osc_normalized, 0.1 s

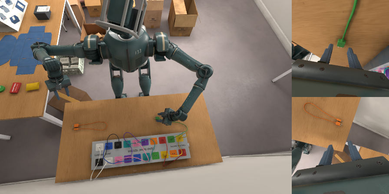R 317 -400 261, 36 -14 -92, 51 -80 32, 43. L 440 185 34, -21 -54 -82, 94 -35 -1, 42. Base. Camera 711 19 1045, -40 8 -91, 10 99 4

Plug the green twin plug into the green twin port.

[0.000, 0.000, 0.000, 0.000, 0.000, 0.000, 0.23, 0.000, -0.003, -0.033, -0.047, 0.015, 0.000, 0.24, 0.000, 0.000, 0.000]
